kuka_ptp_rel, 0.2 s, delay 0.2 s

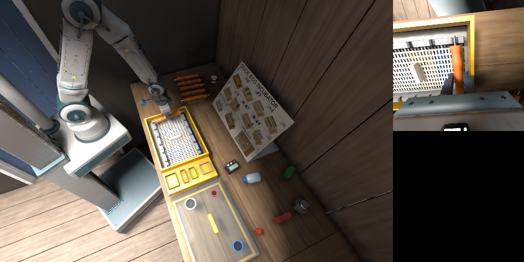R joints 21 24 -9 137 16 15 -19, 373 -170 88, 8 -4 -100, 42 91 0, 22. Torso joints 545. Base. Camera 24 -708 881, 40 38 -83, 69 -73 0

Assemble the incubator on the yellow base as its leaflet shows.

PTP_REL {A1 -1.29, A2 1.35, A3 -1.07, A4 -1.09, A5 -0.56, A6 1.59, A7 0.96}
GRIP(13.5)
